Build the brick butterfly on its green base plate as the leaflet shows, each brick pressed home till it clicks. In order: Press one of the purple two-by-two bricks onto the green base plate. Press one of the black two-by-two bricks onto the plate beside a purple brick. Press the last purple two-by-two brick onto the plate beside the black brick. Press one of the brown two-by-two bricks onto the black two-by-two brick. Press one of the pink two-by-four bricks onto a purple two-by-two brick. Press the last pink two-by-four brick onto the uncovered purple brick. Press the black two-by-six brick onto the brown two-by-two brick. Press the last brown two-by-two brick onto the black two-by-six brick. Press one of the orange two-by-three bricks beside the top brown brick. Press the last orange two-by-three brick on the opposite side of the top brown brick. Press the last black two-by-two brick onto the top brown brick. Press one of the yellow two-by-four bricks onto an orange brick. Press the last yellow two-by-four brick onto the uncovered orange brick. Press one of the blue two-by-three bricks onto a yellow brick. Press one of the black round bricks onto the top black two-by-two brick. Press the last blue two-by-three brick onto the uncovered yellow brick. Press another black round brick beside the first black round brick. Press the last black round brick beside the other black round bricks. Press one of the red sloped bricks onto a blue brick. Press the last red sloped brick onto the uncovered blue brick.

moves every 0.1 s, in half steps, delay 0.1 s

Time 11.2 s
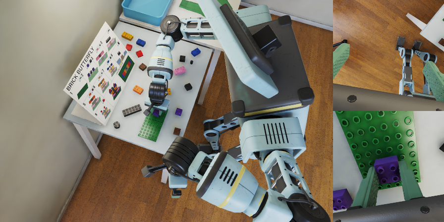C563 R501816405500600500405500532031e517743478 L515717300500600500497500600110e583666264

R502510500
R500510500
R500512500
R500518500
R500520500
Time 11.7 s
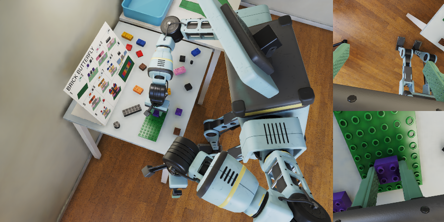C563 R501818405500600500405500532031e517744478 L515717300500600500497500600110e583665264

R500518500
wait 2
R500510500
R500502500
R500500500
R500500500500500500516
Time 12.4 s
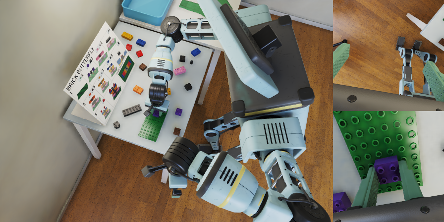C563 R501818405500600500405500532031e517744478 L515717300500600500497500600110e583666264

hold
hold
hold
R500496500
R501474504
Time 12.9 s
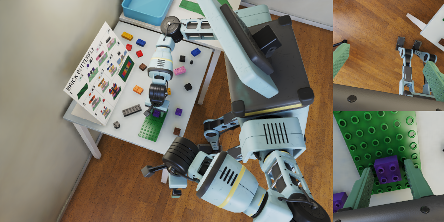C563 R501818405500600500405500532047e517744478 L515717300500600500497500600110e584666264

R505452515
R520452549500496500500
R534466587500494500503
R544478608500494500500e543470604
R543484612500494500500
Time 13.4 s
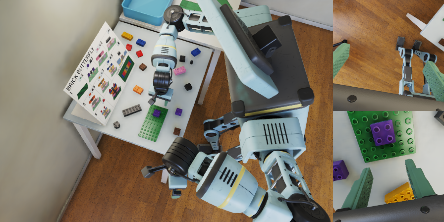C563 R506808419500600500404500529050e520739490 L515717300500600500497500600110e583666264

R544490610500492498500
R544494610500492498500
R544494610500492498500
R546496610500492500500
R546498610500494500500
